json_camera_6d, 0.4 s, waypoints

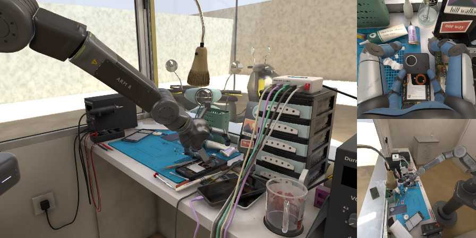R 108 97 801, 59 52 61, 7 72 -69, 85, tips 0 -51 147, 50 0 146, 0 50 147, -50 0 146. Camera 361, -3 -96 -26
{"arm": {"position": [0.108, 0.097, 0.801], "rotation": [0.801, -0.454, -0.391, 0.074, 0.723, -0.687], "gripper": 0.085, "thumb": [0.000, -0.051, 0.147], "index": [0.050, 0.000, 0.146], "middle": [0.000, 0.050, 0.147], "ring": [-0.050, 0.000, 0.146]}}

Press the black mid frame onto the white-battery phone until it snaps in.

{"arm": {"position": [0.109, 0.114, 0.806], "rotation": [0.800, -0.455, -0.391, 0.074, 0.722, -0.688], "gripper": 0.086, "thumb": [0.000, -0.051, 0.147], "index": [0.050, 0.000, 0.147], "middle": [0.000, 0.051, 0.147], "ring": [-0.051, 0.000, 0.147]}}
